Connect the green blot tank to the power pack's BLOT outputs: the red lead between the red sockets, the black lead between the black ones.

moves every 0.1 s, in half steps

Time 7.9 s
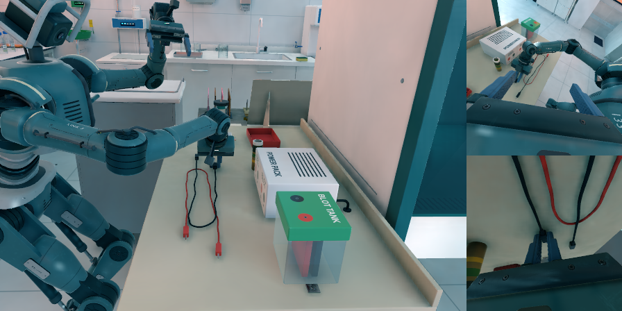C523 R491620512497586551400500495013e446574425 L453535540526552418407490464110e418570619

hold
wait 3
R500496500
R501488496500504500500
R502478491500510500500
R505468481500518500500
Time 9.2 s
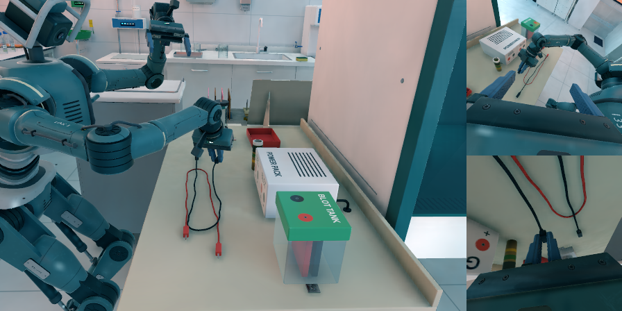C523 R494609499514586550404500527012e441567412 L453535540526552418407490464110e418570619

R511476437498536500500
R511476437500536500500
R512476435500536500500
R512476435500536500500
R513478437500538500500
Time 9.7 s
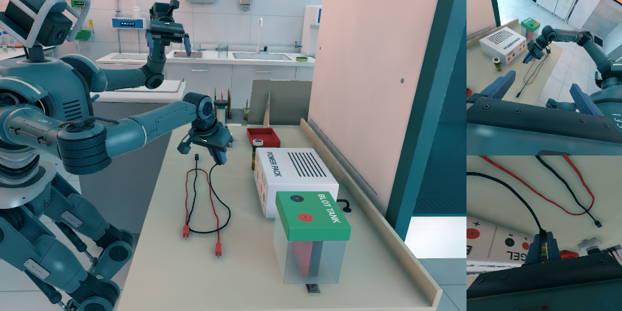C523 R497602481530586542419500558012e433562401 L453535540526552418407490464110e418570620

R513480437498538500500
R517484436498536500500
R521492435500536500500
R527502438500536500500
R532508439498536500500
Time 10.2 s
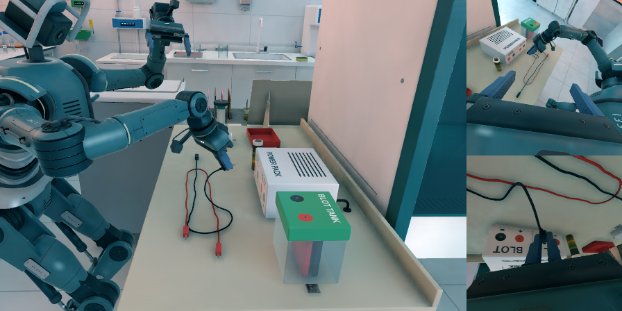C523 R502599464542586529443500582012e427560394 L453535540526552418407490464110e418570620

R535510439498538500500
R535512439500538500500e493496493
R533516445500536498500
R530520452500536498500
R524528463500534500500
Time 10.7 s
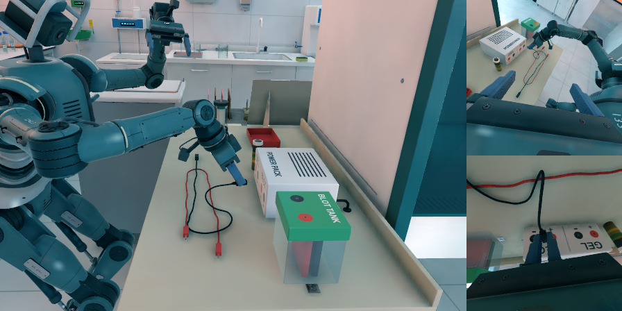C523 R511603448550586513475500597012e426560393 L453535540526552418407490464110e418570620

R518532476500530500500
R510530488500524500500
R506526497500518500500
R502514500498510500500
R500506500498504500500
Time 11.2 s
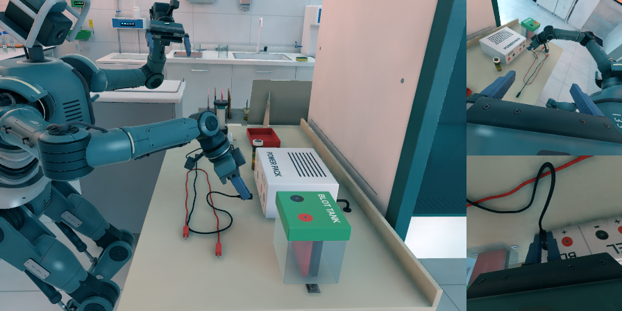C523 R514610445551586502495500600012e429562395 L453535540526552418407490464110e418570620

hold
hold
hold
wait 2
R504500499
R506500499
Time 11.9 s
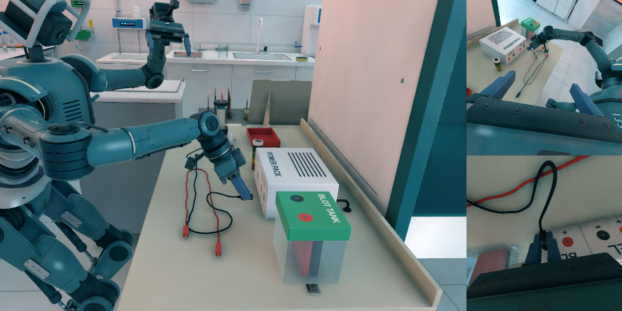C523 R514610445551586502496500600012e429562395 L453535540526552418407490464110e418570620

R512500500
R518500499
R516500499
R514500499
R514500499
